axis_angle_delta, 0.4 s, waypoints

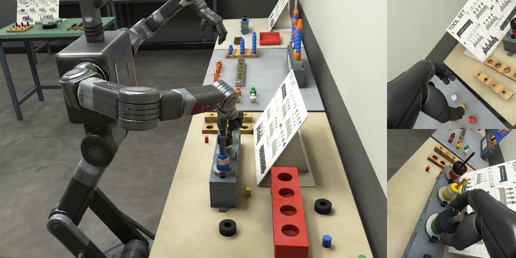R 424 -102 169, -2 -1 -100, 12 99 -1, 42, tips 15 18 125, 24 76 125, 6 74 125, -9 40 59, -21 40 54. L 333 449 342, 0 0 -100, -94 34 0, 57, tips 15 -11 124, 24 -83 126, 6 -83 125, -10 -40 66, -22 -40 59. Base. Camera 531 -1297 832, -16 87 -46, 99 14 -7

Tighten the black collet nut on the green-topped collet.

right position: -0.1 0.1 0.0; rotation: -0.02 0.00 -1.00 30.7; gripper: 2.8; thumb: 0.2 1.1 -0.2; index: -0.1 -0.6 -0.1; middle: 0.0 -0.4 -0.1; ring: 0.0 0.2 -0.3; little: 0.0 0.1 -0.2
left position: 0.1 0.1 0.0; gripper: 5.7; thumb: 0.1 0.1 0.0; index: 0.0 -0.1 0.0; ring: 0.0 0.0 0.0; little: 0.0 0.0 0.0
base: 0.0 -0.1 0.0
